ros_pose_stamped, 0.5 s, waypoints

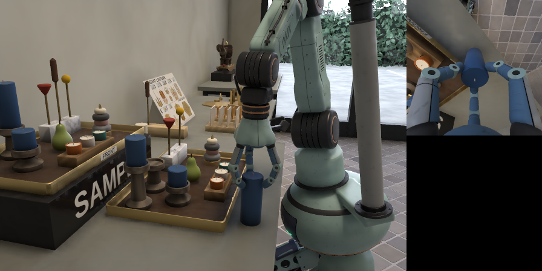R 218 250 110, 0 0 -100, 5 100 0, 44, tips 0 -29 146, 27 16 146, -26 15 146. Base. Camera 391 941 428, -8 -95 -29, -100 8 1
pose: {position: {x: 0.2178, y: 0.2504, z: 0.1096}, orientation: {x: -0.024, y: -1.000, z: -0.002, w: 0.002}}
gripper: {position: 0.0439}
thumb: {thumb_x: 0.0000, thumb_y: -0.0292, thumb_z: 0.1461}
index: {index_x: 0.0266, index_y: 0.0159, index_z: 0.1460}
middle: {middle_x: -0.0257, middle_y: 0.0146, middle_z: 0.1461}
base: {forward: 0.0000, left: 0.0000, turn_left: 0.000}

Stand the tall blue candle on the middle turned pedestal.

pose: {position: {x: 0.2296, y: 0.2304, z: 0.1787}, orientation: {x: -0.023, y: -1.000, z: 0.001, w: -0.002}}
gripper: {position: 0.0292}
thumb: {thumb_x: 0.0000, thumb_y: -0.0174, thumb_z: 0.1417}
index: {index_x: 0.0113, index_y: 0.0069, index_z: 0.1394}
middle: {middle_x: -0.0105, middle_y: 0.0054, middle_z: 0.1396}
base: {forward: -0.0004, left: 0.0001, turn_left: 0.000}
